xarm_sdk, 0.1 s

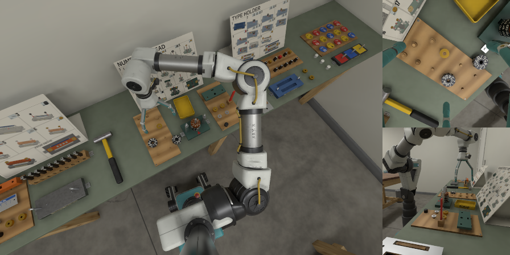R 517 20 153, 0 0 -100, -97 -26 0, 164, tips 0 -89 200, 77 44 200, -76 44 199. Camera 143 -23 868, 33 -13 -93, -35 -94 0
arm.set_servo_cartesian([517.1, 19.7, 152.9, -179.8, -0.1, -74.9])
arm.set_gripper_position(798)
arm.move_thumb(0.0, -88.7, 199.6)
arm.move_index(77.0, 44.2, 199.7)
arm.move_middle(-76.0, 44.2, 199.5)

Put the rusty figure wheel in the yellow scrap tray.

arm.set_servo_cartesian([504.0, -13.4, 151.9, -179.8, -0.1, -76.4])
arm.set_gripper_position(699)
arm.move_thumb(0.0, -76.7, 199.6)
arm.move_index(67.0, 39.2, 199.7)
arm.move_middle(-66.0, 38.2, 199.5)
